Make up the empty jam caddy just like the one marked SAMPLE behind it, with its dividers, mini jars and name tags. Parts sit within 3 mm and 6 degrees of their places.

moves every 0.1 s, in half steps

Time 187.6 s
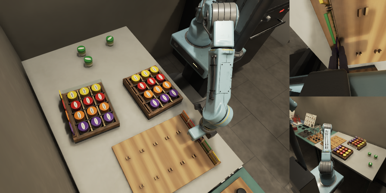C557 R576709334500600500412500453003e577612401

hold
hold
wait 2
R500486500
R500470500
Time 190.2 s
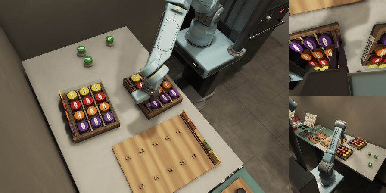C557 R520694365500600500415500447003e548598427

hold
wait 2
R500512500
R503524500
R503526500
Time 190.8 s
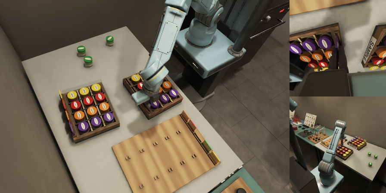C557 R520696365500600500415500447003e548599426

R501522498500498500500
R500520500
R498520499
R500514500
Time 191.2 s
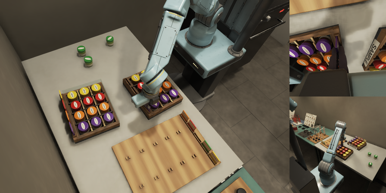C557 R520701365500600500416500446003e547601425

R500512500
hold
hold
R500502500501500498513
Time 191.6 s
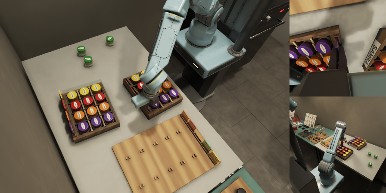C557 R521702365500600500416500446004e546602425

hold
hold
R500500500
R500498500
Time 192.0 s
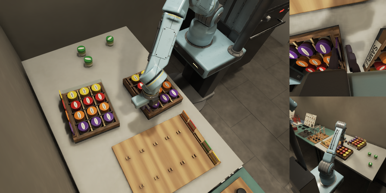C557 R520702365500600500416501446019e546602425

R502490501
R503478502
R503462502
R504454501
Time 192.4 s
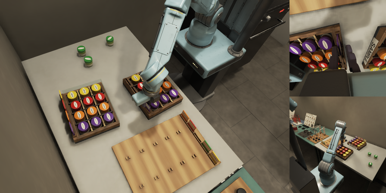C557 R521696365500600500416500446019e547600426

R521466498500502500500
R543484492500504500504
R577500487500504500500
R601508485500504500500
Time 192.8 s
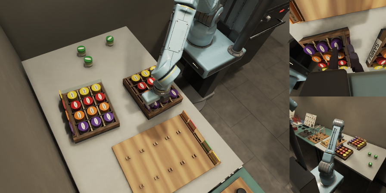C557 R530693364500600500414500448023e553595426

R618516483500506500500
R622522481500506500500
R613524482500506500500
R598526486500506500500
